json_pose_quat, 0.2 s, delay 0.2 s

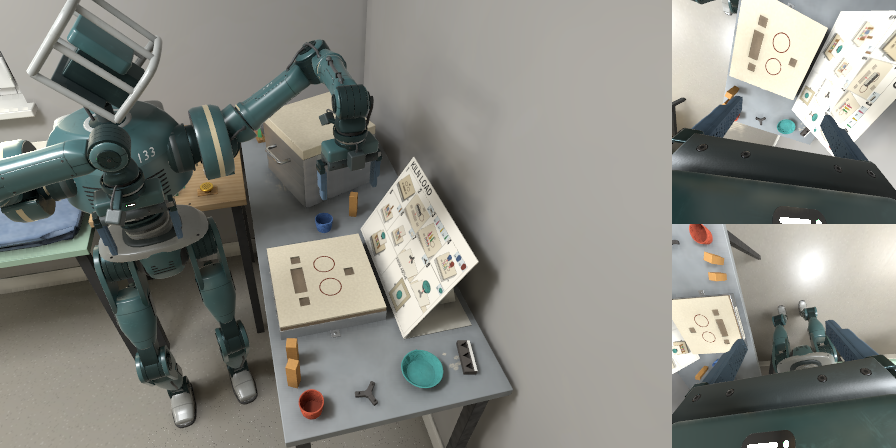R 351 29 411, 0 0 -100, 0 -100 0, 110. L 333 460 396, 0 0 -100, 0 100 0, 110. Base. Camera 1063 133 1038, -67 27 -69, 38 93 0
{"right": {"position": [0.351, 0.029, 0.411], "rotation": [0.000, -1.000, 0.000, 0.000], "gripper": 0.110}, "left": {"position": [0.333, 0.460, 0.396], "rotation": [0.000, -0.001, 1.000, 0.000], "gripper": 0.110}, "base": [0.000, 0.000, 0.000]}

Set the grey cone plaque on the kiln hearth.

{"left": {"position": [0.333, 0.460, 0.397]}, "base": [0.004, 0.001, 0.040]}
